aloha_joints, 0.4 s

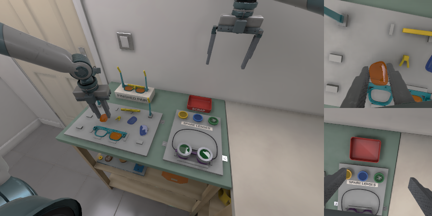R joints 114 10 -101 57 -67 97 -134, 722 -66 267, 0 0 -100, 0 -100 0, 128. L joints -34 127 11 122 101 -50 65, 481 429 41, 5 2 -100, 35 -94 0, 36. Torso joints 662. Base. Camera 135 26 520, 69 21 -69, 30 -96 0
[-0.586, 2.213, 0.184, 2.135, 1.758, -0.867, 1.133, 0.28, 1.984, 0.178, -1.761, 0.988, -1.171, 1.701, -2.345, 1.00, 0.662, 0.000, 0.000, 0.000]

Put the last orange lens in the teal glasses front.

[-0.518, 2.257, 0.084, 2.229, 1.764, -0.825, 1.809, 0.26, 1.985, 0.178, -1.761, 0.989, -1.171, 1.701, -2.345, 1.00, 0.662, 0.000, 0.000, -0.001]
